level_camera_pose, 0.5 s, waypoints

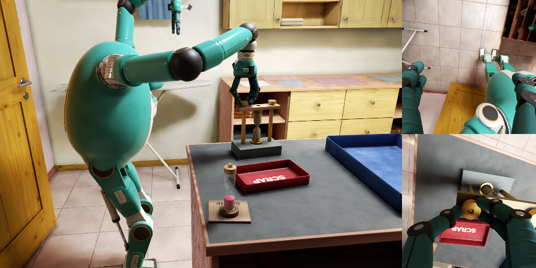R 155 281 1135, 0 100 1, 90 0 44, 20, tips 0 -17 145, 12 18 146, -12 20 146. L -126 59 1737, 0 100 0, 16 0 -99, 126, tips 0 75 145, 12 -74 147, -12 -74 147. Base. Camera 1355, 0 34 94, 100 1 0
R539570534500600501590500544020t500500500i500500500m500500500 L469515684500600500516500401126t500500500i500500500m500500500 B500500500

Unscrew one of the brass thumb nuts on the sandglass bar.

R539570534500600501520500598004t500512496i500492498m500491497
